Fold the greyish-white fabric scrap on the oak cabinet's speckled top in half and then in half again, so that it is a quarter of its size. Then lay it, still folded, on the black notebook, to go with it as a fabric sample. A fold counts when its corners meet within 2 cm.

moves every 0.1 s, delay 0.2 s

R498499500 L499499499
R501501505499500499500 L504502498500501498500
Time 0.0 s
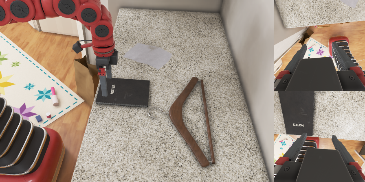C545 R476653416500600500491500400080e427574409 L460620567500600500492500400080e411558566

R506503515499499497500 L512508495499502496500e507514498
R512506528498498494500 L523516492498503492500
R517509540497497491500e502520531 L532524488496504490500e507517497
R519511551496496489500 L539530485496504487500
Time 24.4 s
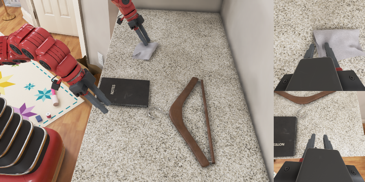C545 R477658392558581489481500402024e403623429 L516686531552583478468495405033e435613534

L496499494
L496499494500500500490
L497499494500500500490
L497499496e501499496
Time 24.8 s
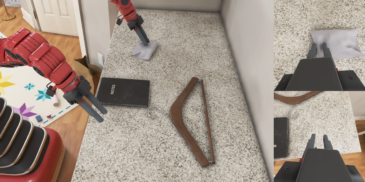C545 R475658385557581486475500403024e403623425 L516686530552583478468495405021e434615532

R499499501 L497499496500500500497e501498496
L497499495500500500495e500498495
hold
L498498497
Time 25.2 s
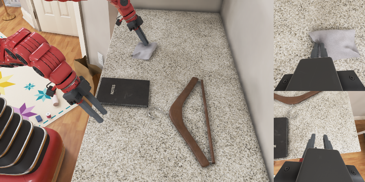C545 R475658385557581486475500403024e403623425 L515686528552583478468495405006e433616531

hold
hold
hold
hold
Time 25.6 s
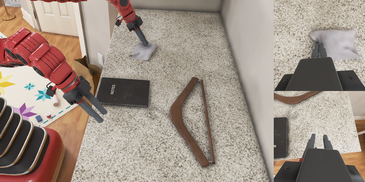C545 R475658385557581486475500403024e403623425 L515686527551583478468495405003e432616530

hold
hold
L498498501
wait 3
L498493498503499498500
L497486495507499497500
L495479489512500496500
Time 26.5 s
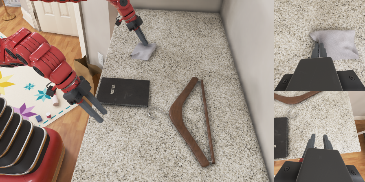C545 R475658385557581486475500403024e403623425 L515686527552583478468495405003e432616530

L494475485515500495500
L493473481517500494500
L493473479518500494500
L492476476518500494500
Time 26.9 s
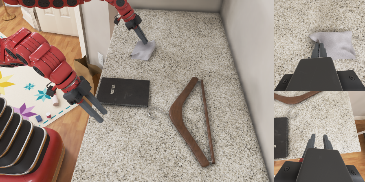C545 R475658385557581486475500403024e403623425 L514681525554583487469506405003e427620525

R499499500 L492478475517500494500
L491484473517500494500
L491486472516500494500
L490494474515500495500
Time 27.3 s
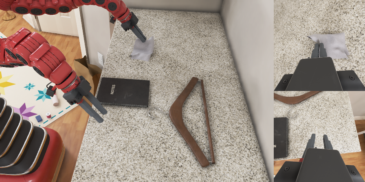C545 R475658385557581486475500403024e403623425 L511673519560580503470526408003e421623518

L492496478513500495500
L494499486
hold
hold
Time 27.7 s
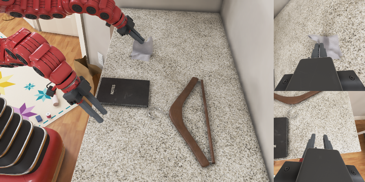C545 R475658385557581486475500403024e403623425 L509670510565575516472543414003e416626510

L499499500
L499499500
hold
hold
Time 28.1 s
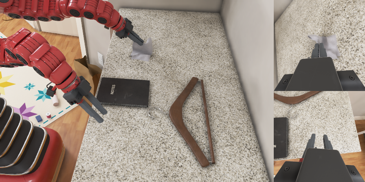C545 R475658385557581486475500403024e403623425 L508670508566573519472547416003e415627508

hold
L499500501
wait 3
L496503497503498499500
L494509493505495499500
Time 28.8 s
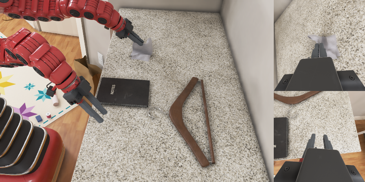C545 R475658385557581486475500403024e403623425 L508671508565573519472547416003e415627508

L491515489507493499500
L491518488508491498500
L491520488509491498500
L492520489509491497500
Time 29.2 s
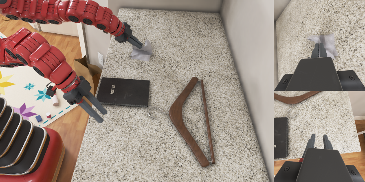C545 R475658385557581486475500403024e403623425 L507674507565572526477551417003e415629504

L494519492508492498500
L495516493507493498507
L496510497
L497502499503498499511
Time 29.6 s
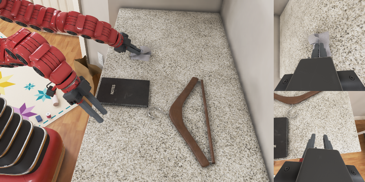C545 R475658385557581486475500403024e403623425 L505681504563567539486559420003e413632491

L497496501
L495493502
L494491500
L493489498499500500500
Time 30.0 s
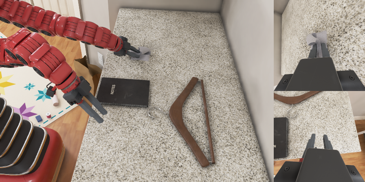C545 R475658385557581486475500403024e403623425 L504683503563565543489562422014e413632486

L492488497497500501500
L490488496494500503500
L491486495489501505500
L492487497485502507500
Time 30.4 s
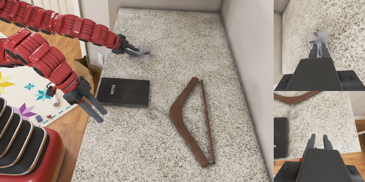C545 R475658385557581486475500403024e403623425 L502679502563566542489560421014e412632489

L498486498481503508500e512479530
L503487501479503509500
L508489504479503509500
L511491507479503509500
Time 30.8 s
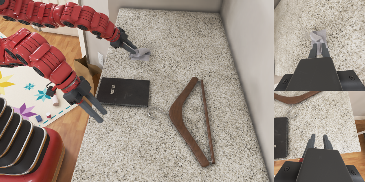C545 R475658385557581486475500403024e403623425 L500676501558576529483546413014e413629497

L512494508479503509500
L513494508478503509500
L513495508479503509500
L512495507480503508500
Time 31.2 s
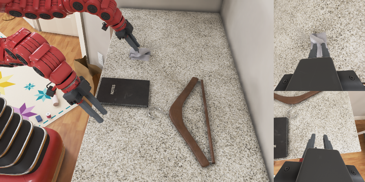C545 R475658385557581486475500403024e403623425 L504674503550586509477523405014e420622505

L508495505486503505500
hold
hold
L499498501499500500500
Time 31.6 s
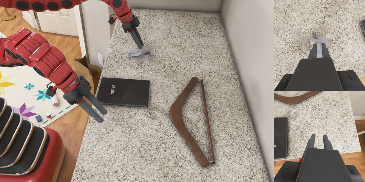C545 R475658385557581485475500403024e403623425 L508673505543590490473502404014e428614511

hold
hold
hold
hold
L496503504497500501486
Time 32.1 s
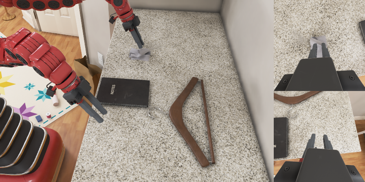C545 R475658385557581486475500403024e403623425 L508673505542590488473500404014e429613512

L494507508493500502500
L493514511490500503500
L494519510488500503500
L495524507490500502500
L495525504493500502500
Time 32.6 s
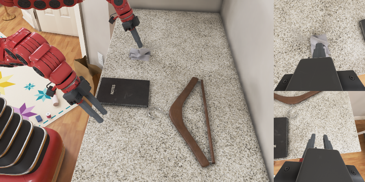C545 R475658385557581486475500403024e403623425 L507675507541590483473494404000e429613515

L497522501496500501500
L498516501
L498510498
L497504496500500500510
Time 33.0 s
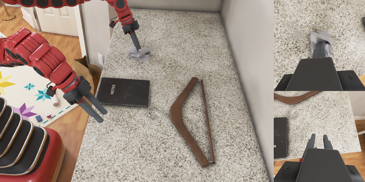C545 R475658385557581485475500403024e403623425 L506683509538589475473485405000e430616520

L497500495
L497498494500500500518
L496498493
L496499494500500500509
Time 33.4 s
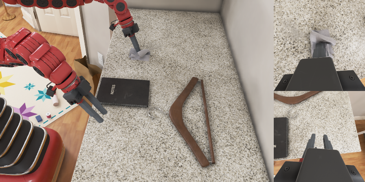C545 R475658385557581486475500403024e403623425 L506686508538589475473484405003e430617519

L497499493
L497499494500500500509
L497498493
L497499494500500500509
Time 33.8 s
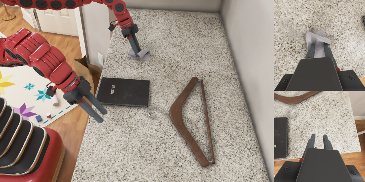C545 R475658385557581486475500403024e403623425 L505685506538589475473485405026e429618518

L498497495
L499496498
L500490499e503492496
L501483500
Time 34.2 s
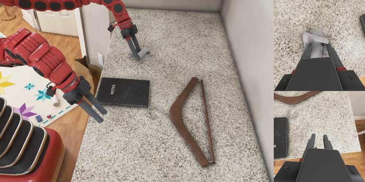C545 R475658385557581486475500403024e403623425 L504685504538589475473485405044e428619517

L502474501504500498500
L504469501509500497470
L507472503512500497500
L509477504512500497500
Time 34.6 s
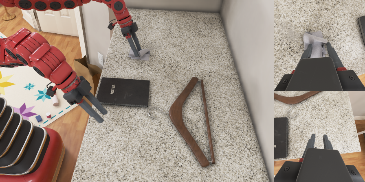C545 R475658385557581485475500403024e403623425 L505681504539589476473486405044e428617517

L508484503
L504492502505500498500
hold
hold
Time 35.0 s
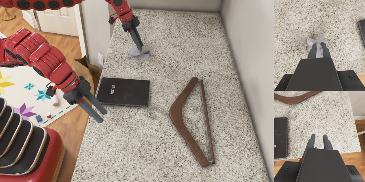C545 R475658385557581486475500403024e403623425 L507673505542590486472498404014e429613512

L499498501
hold
hold
hold
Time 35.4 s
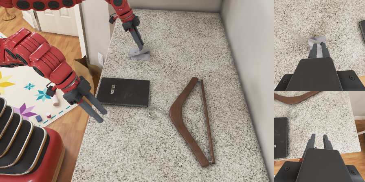C545 R475658385557581486475500403024e403623425 L508673505543590488472500404014e428613512

L493497501
L487495501
L481494502
L480493502
L484495501
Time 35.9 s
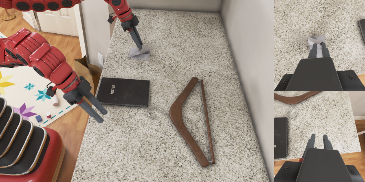C545 R475658385557581486475500403024e403623425 L506672505543590488473501404014e427614513

hold
hold
hold
hold
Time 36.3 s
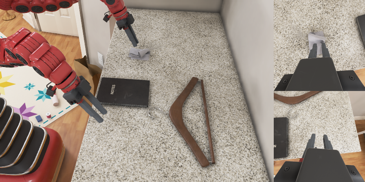C545 R475658385557581486475500403024e403623425 L502671506543590488473501404014e423616517

hold
hold
L499499501
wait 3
L497505498500500502505
L496511497501501503500
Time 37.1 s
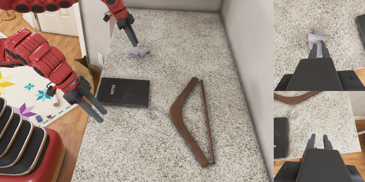C545 R475658385557581486475500403024e403623425 L502671506543590488472500404014e423616517

L495519495501502505500
L496523496502503505500
L496525495
L496525497501502503500
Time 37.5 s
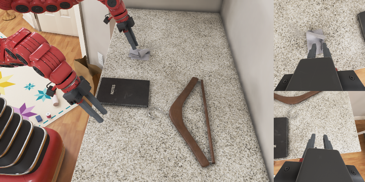C545 R475658385557581486475500403024e403623425 L501675505539591488471500404019e424617516

L496520499
L497516499
hold
L498505499500500500493
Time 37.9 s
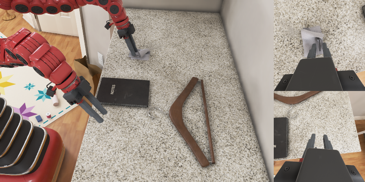C545 R475658385557581486475500403024e403623425 L500683504536593488469500405019e425619513

L498501498
L498499498500500499489
L498499498
hold
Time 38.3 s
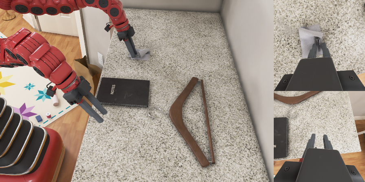C545 R475658385557581486475500403024e403623425 L500685503535593488469500405009e425620512

L499498498
L499498499
L499498499500500500495
hold
